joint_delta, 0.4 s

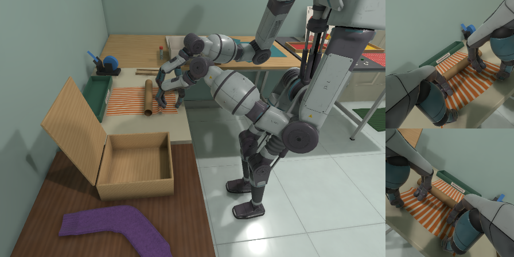R joints 3 24 -11 120 18 -64 12, 527 -195 803, 7 8 -99, 98 18 8, 39, tips 21 27 154, 30 86 155, 6 86 154. L joints 15 13 -38 115 -6 -72 34, 526 -44 803, 7 -8 -99, -98 16 -8, 38, tips 21 -27 153, 29 -85 155, 6 -86 155. Torso joints 551. Base. Camera 555 830 1384, -13 -76 -64, -99 12 6

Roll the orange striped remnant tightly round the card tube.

R506497498490498509498485t500508500i500491500m500492500 L504499501490497510500484t500493500i500511500m500510500 B500500500
